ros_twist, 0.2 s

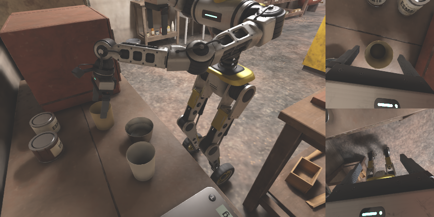R 334 -72 286, 0 0 -100, 0 -100 0, 110. L 654 54 92, 34 0 -94, 0 -100 0, 110. Camera 698 629 484, -37 -69 -62, -87 49 -3

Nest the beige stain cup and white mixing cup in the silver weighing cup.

right_twist: {linear: {x: 0.000, y: 0.000, z: 0.000}, angular: {x: 0.00, y: 0.00, z: 0.00}}
right_gripper: {position: 0.110}
left_twist: {linear: {x: -0.005, y: -0.002, z: -0.054}, angular: {x: 0.00, y: 0.00, z: 0.00}}
left_gripper: {position: 0.110}
